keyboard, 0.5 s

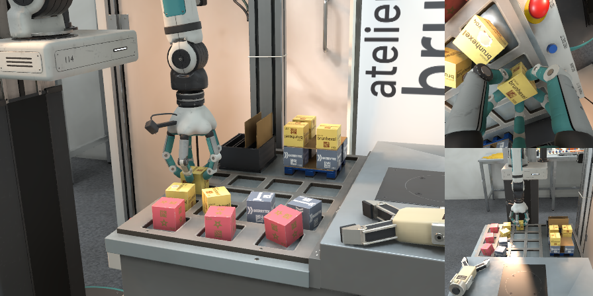R -75 393 1163, 1 100 0, 32 0 95, 48, tips 0 -32 147, 30 -10 146, 19 27 146, -18 26 146, -30 -9 146. Base. Camera 446, -1 28 96, 100 4 0

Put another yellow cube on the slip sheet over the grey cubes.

> d67 r68 w20 e1 x15
